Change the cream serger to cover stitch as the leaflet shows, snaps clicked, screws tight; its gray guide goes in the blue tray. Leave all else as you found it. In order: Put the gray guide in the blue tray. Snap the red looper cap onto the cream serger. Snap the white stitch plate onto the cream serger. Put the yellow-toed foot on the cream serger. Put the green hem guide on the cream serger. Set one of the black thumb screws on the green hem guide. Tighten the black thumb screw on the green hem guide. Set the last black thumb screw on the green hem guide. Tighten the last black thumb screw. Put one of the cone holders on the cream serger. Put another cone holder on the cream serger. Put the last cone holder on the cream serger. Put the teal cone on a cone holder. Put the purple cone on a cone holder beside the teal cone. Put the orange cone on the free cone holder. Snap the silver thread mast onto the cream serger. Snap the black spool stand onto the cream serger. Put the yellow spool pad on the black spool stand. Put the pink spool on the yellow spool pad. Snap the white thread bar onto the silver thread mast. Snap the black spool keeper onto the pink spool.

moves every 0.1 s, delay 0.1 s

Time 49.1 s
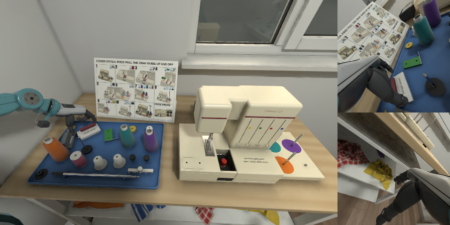C542 R611663257500600500537500593096t515488623i521606624m504606625e591594166 L410615359499600499441499420054t515500625i515406625m506456574e376541278 E522542

L499500502501481500500
L499500502500481500500
L499499502500480500500
L499500502500480500500
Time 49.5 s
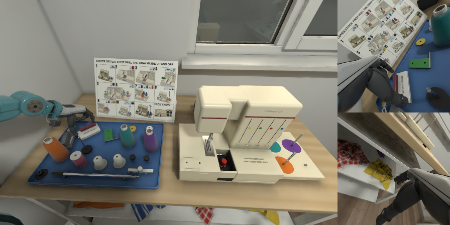C542 R611663257500600500537500593096t515488623i521606624m504606625e591594166 L410615360499600499465499406054t515500625i515406625m506456574e375540276 E522542

L499500502500480500500
L499500502500481500500
L499500502500481500500
L499500502501480500500
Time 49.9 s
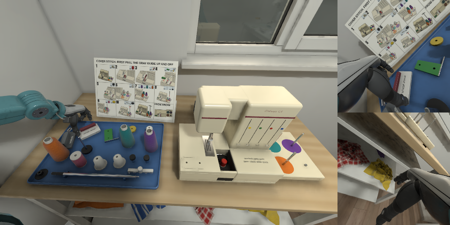C542 R611663257500600500537500593096t515488623i521606624m504606625e591594166 L409615361499600499493499400054t515500625i515406625m506456574e375540277 E522542

L500500502501480500500
L500500502500481500500
L499500502500481500500
L499500502500481500500
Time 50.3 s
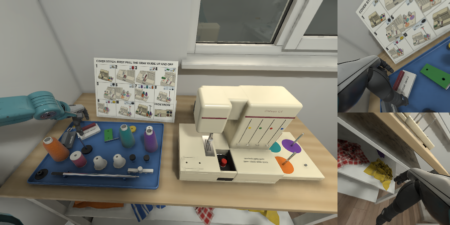C542 R611663257500600500537500593096t515488623i521606624m504606625e591594166 L409615362500600500522500402054t515500625i515406625m506456574e377541280 E522542

L500500502500481500500
L499500502500481500500
L499500502500481500500
L499500502500481500500
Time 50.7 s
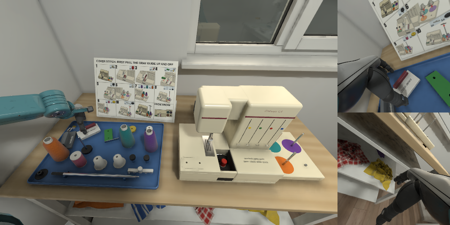C542 R611663257500600500537500593096t515488623i521606624m504606625e591594166 L408615363500600500548500412054t515500625i515406625m506456574e379542285 E522542

L499501502500481500500
L499501502500481500500
L499500502499481500500
L500500502499481500500
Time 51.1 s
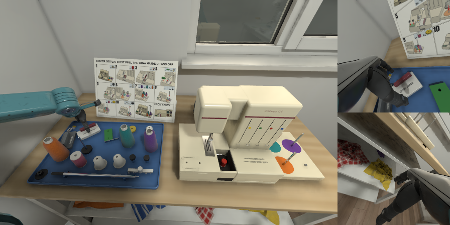C542 R611663257500600500537500593096t515488623i521606624m504606625e591594166 L408615363500600500568500427054t515500625i515406625m506456574e381543290 E522542

L500500502500481501500
L499500502500481501500e510499515
L499500502500481500500
L499499502500481500500
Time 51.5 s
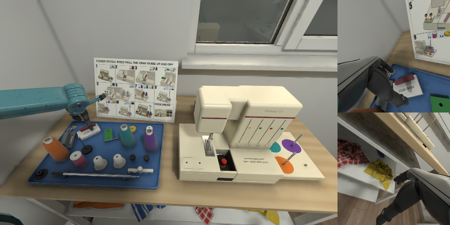C542 R611663257500600500537500593096t515488623i521606624m504606625e591594166 L408615364500600500588500452054t515500625i515406625m506456574e387544298 E522542

L499500502500481500500
L499500502500481500500
L499501502500481500500
L499500502500481501500
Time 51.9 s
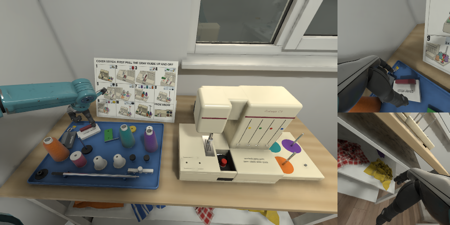C542 R611663257500600500537500593096t515488623i521606624m504606625e591594166 L407615365501600500598499479054t515500625i515406625m506456574e391545303 E522542

L500500502500481501500
L500500502499481500500
L499500502499481500500
L499500502500481500500e513500512
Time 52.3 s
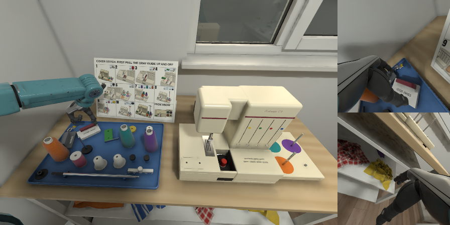C542 R611663257500600500537500593096t515488623i521606624m504606625e591594166 L407615366500600500600500504054t515500625i515406625m506456574e395546307 E522542

L499500502500481500500
L499499502500481500500
L499500502500481500500
L499501502500481500500
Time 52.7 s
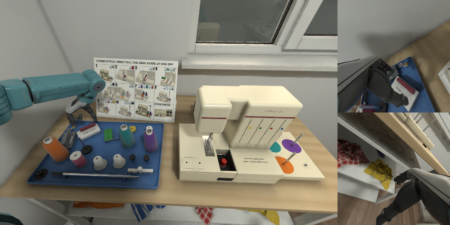C542 R611663257500600500537500593096t515488623i521606624m504606625e591594166 L407615367500600500594500535054t515500625i515406625m506456574e402547313 E522542

L499500502500481500500
L500500502500482501500
L500500501500486501500
L499500501500490500500
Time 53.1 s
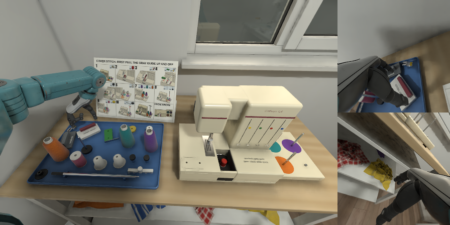C542 R611663257500600500537500593096t515488623i521606624m504606625e591594166 L406615368500600500582500558054t515500625i515406625m506456574e407548316 E522542

L499500500
L500500500500498500500
hold
hold
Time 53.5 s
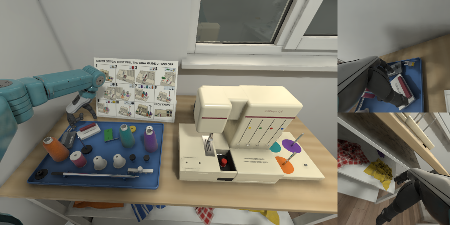C542 R611663257500600500537500593096t515488623i521606624m504606625e591594166 L406615368500600500578500562054t515500625i515406625m506456574e408549316 E522542

L500500500500505500500
L500500499500511500500
L500500499500515500500
L501500498500517500500
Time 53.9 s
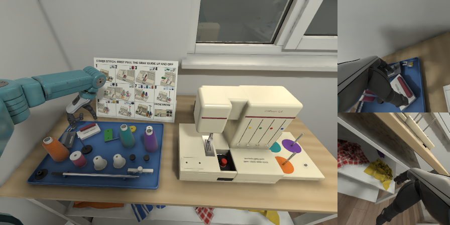C542 R611663257500600500537500593096t515488623i521606624m504606625e591594166 L406615367500600500584500553054t515500625i515406625m506456574e407548316 E522542

L501500498500519500500
L501500498500519500500e487493491
L501500498500519500500
L501500498500519500500
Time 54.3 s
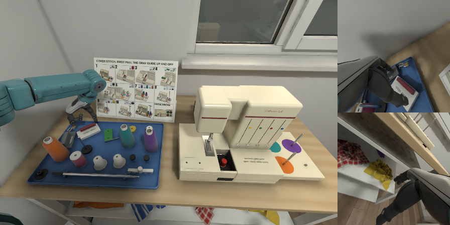C542 R611663257500600500537500593096t515488623i521606624m504606625e591594166 L407615367500600500597500525054t515500625i515406625m506456574e400546311 E522542

L501500498500519500500
L500500498500519500500
L501500498500519500500
L501500498500519500500
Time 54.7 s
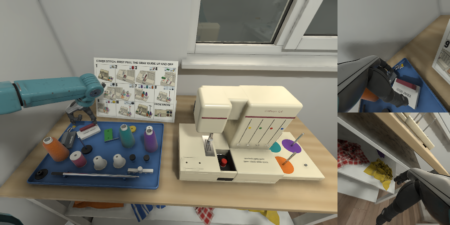C542 R611663257500600500537500593096t515488623i521606624m504606625e591594166 L407615366499600500600501500054t515500625i515406625m506456574e396545308 E522542

L501500498500519500500
L501500498500519500500
L501500498500519499500
L501500498500519499500
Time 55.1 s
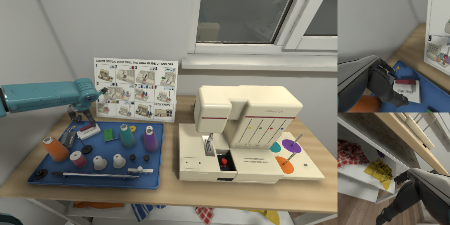C542 R611663257500600500537500593096t515488623i521606624m504606625e591594166 L408615365499600500596501472054t515500625i515406625m506456574e391545303 E522542

L500500498500519500500
L501500498500519500500
L501501498500519500500
L501500498500519500500
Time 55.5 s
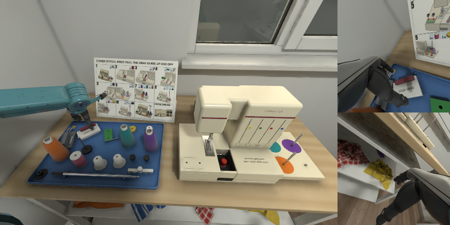C542 R611663257500600500537500593096t515488623i521606624m504606625e591594166 L408615364499600500582501443054t515500625i515406625m506456574e385544296 E522542

L501500498500519500500
L501500498500519500500
L501500498500519499500
L500500498500519499500
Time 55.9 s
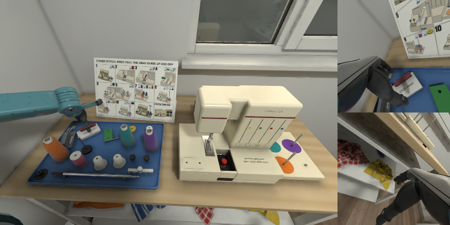C542 R611663257500600500537500593096t515488623i521606624m504606625e591594166 L408615363499600500563500422054t515500625i515406625m506456574e381543289 E522542

L500500498500519500500
L501500498501519500500
L501500498501519500500
L501500498500519500500
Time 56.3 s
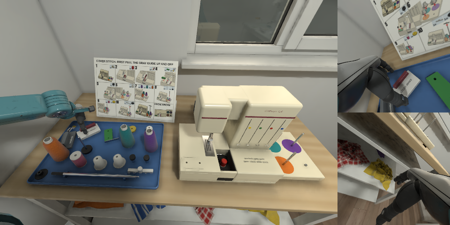C542 R611663257500600500537500593096t515488623i521606624m504606625e591594166 L409615362499600501542501409054t515500625i515406625m506456574e379542285 E522542

L501500498500519499500
L501500498500519499500
L500499498500519500500
L501500498500519500500
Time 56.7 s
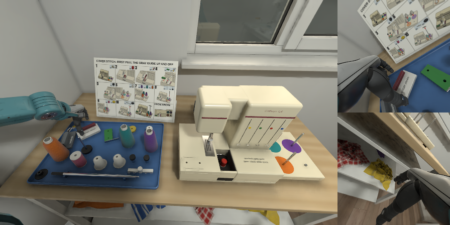C542 R611663257500600500537500593096t515488623i521606624m504606625e591594166 L409615362500600501511501401054t515500625i515406625m506456574e376540279 E522542

L500500498500519500500e497501493
L500500498500519500500
L501500498500519500500
L501500498500519500500
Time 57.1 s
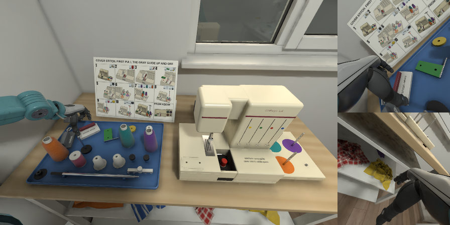C542 R611662257500600500537500593096t515488623i521606624m504606625e591594165 L409614360500600501483501401054t515500625i515406625m506456574e375539276 E522542

L501500498500519500500
L501500499500519500500
L501500498500519500500
L501500498500520500500
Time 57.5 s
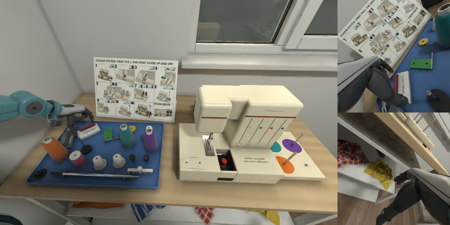C542 R611662256500600500537500593096t515488623i521606624m504606625e591594165 L410614360500600501456501410054t515500625i515406625m506456574e375539276 E522542

L501500498499520500500
L501500498499519500500
L501501498500519500500
L501501498500518500500
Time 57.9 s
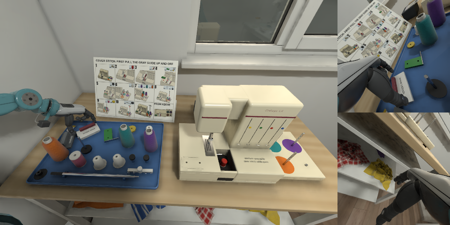C542 R611662257500600500537500593096t515488623i521606624m504606625e591594165 L410614359500600500433500426054t515500625i515406625m506456574e376540278 E522542

L501500498500515500500
L501500499500511500500
L501500500500506500500
L500500500
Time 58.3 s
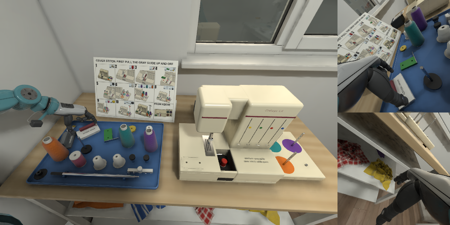C542 R611662257500600500537500593096t515488623i521606624m504606625e591594165 L411615358500600500422500438054t515500625i515406625m506456574e377541281 E522542

hold
hold
hold
L499500499500495500500
L497500499500490500500
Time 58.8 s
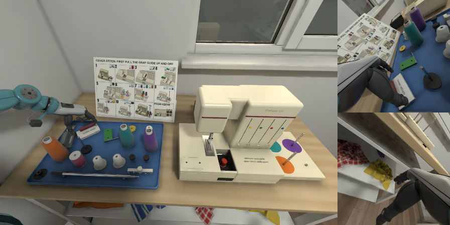C542 R611662256500600500537500593096t515488623i521606624m504606625e591594165 L410615358500600500423500436054t515500625i515406625m506456574e376540280 E522542

L495499498501486499500
L495499498501483499500
L495500497501481499500
L495500497501481499500
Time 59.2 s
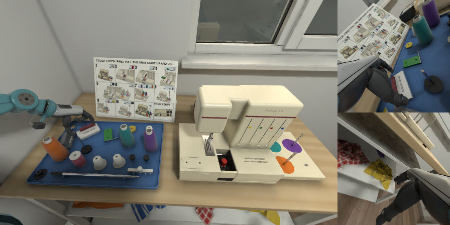C542 R611662257500600500537500593096t515488623i521606624m504606625e591594165 L408614358501600502441502420054t515500625i515406625m506456574e375539275 E522542

L495500497501481499500
L495500498501480499500
L495500498500480499500
L495499498500481499500
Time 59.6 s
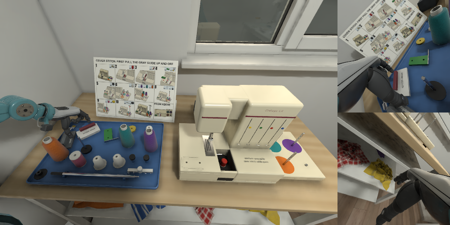C542 R611662257500600500537500593096t515488623i521606624m504606625e591594165 L406614356502600503466503406054t515500625i515406625m506456574e374536272 E522542

L496499498501481499500
L496500498501480500500
L496500499501480500500
L496499500501480500500
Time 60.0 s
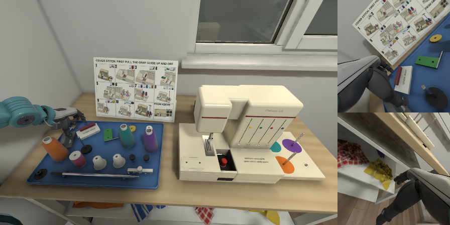C542 R611662257500600500537500593096t515488623i521606624m504606625e591594165 L404614356501600505493505400054t515500625i515406625m506456574e373536270 E522542

L497499500500481499500
L497499500500481499500e500507502
L497500500500481500500
L498499500500481500500
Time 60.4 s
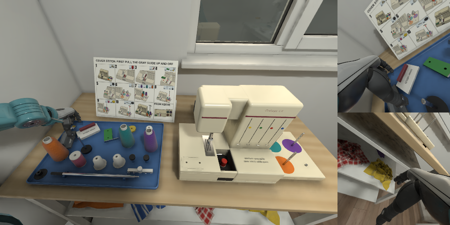C542 R611662257500600500537500593096t515488623i521606624m504606625e591594165 L403614356501600505518505402054t515500625i515406625m506456574e373538271 E522542

L499500500500480500500
L499499501500480500500
L499499501500481500500
L499499501499481500500
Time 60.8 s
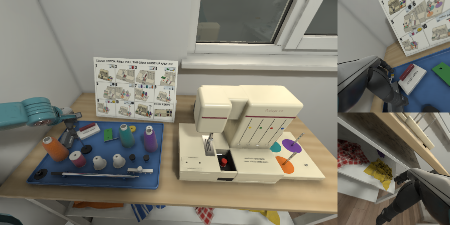C542 R611662257500600500537500593096t515488623i521606624m504606625e591594165 L402614356499600505549505413054t515500625i515406625m506456574e375540276 E522542

L500499502499481500500
L500499502499481500500
L501499502499481499500
L501499503499481499500
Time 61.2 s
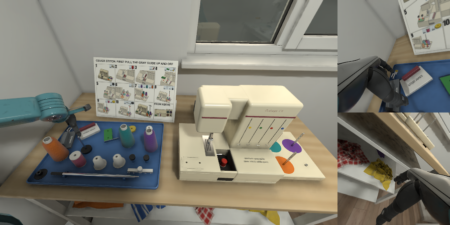C542 R611662257500600500537500593096t515488623i521606624m504606625e591594165 L402613357499600504569504427054t515500625i515406625m506456574e377541281 E522542

L501499504499481499500
L502499504499481499500
L502499503499481499500
L502499503500481500500
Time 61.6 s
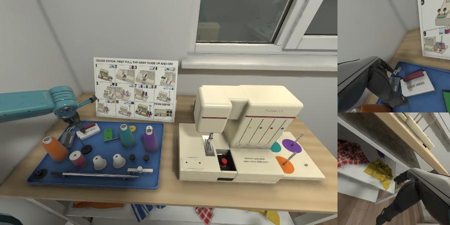C542 R611662257500600500537500593096t515488623i521606624m504606625e591594165 L403613358500600502588501453054t515500625i515406625m506456574e381543290 E522542

L502499504500481500500
L502500505499481499500
L502500505499481499500
L502500505500481500500
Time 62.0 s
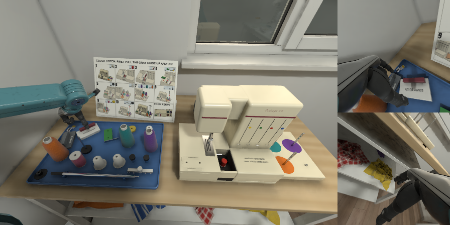C542 R611662257500600500537500593096t515488623i521606624m504606625e591594165 L404612360501600502598500480054t515500625i515406625m506456574e386544297 E522542

L502501505500481500500
L502501505499481500500
L502501505499481500500e514500515
L502501505500481500500
